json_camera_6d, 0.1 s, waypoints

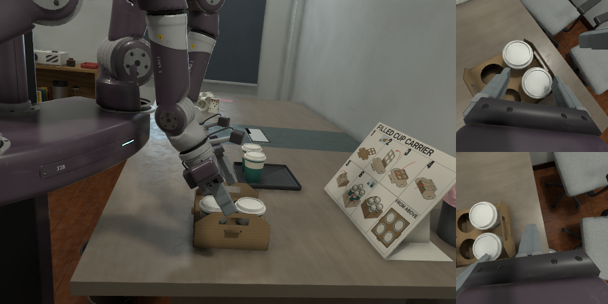R 1 117 740, 46 85 27, 8 27 -96, 0. L -21 82 880, 43 90 -12, -60 19 -78, 86. Base. Camera 493, 10 -94 -31
{"right": {"position": [0.001, 0.117, 0.740], "rotation": [0.886, -0.461, -0.053, 0.080, 0.266, -0.961], "gripper": 0.000}, "left": {"position": [-0.021, 0.082, 0.880], "rotation": [0.675, -0.404, -0.617, -0.601, 0.185, -0.778], "gripper": 0.086}, "base": [0.000, 0.000, 0.000]}

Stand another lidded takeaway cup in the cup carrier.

{"right": {"position": [0.001, 0.117, 0.741], "rotation": [0.886, -0.462, -0.047, 0.085, 0.261, -0.961], "gripper": 0.000}, "left": {"position": [0.014, 0.033, 1.011], "rotation": [0.808, -0.483, -0.336, -0.220, 0.280, -0.934], "gripper": 0.086}, "base": [0.000, 0.000, 0.000]}
